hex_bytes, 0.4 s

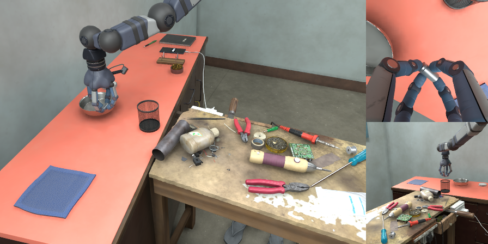R -288 560 873, 0 100 0, -22 0 -98, 32, tips 0 -22 146, 17 0 146, 0 26 146, -13 0 146. Base. Camera 667, 0 59 81, 100 0 0

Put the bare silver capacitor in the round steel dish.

4FA4648BF7EF7F19FFE2E80080080080C7F880C800800800800800800800800800
